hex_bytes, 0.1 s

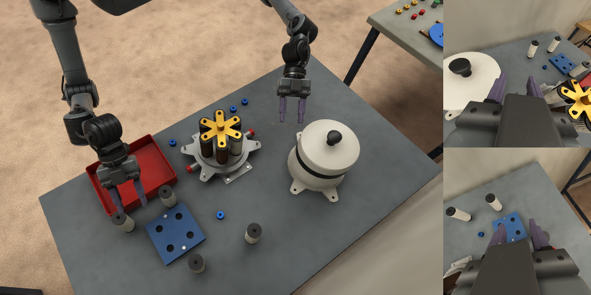R -244 743 236, 23 72 -66, -94 1 -33, 50. L 211 749 510, -7 48 -87, -100 0 8, 45. Base. Camera 994, -1 88 48, 100 1 0

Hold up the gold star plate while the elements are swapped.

80080080080080080076C80092580575D7DD866859800800800
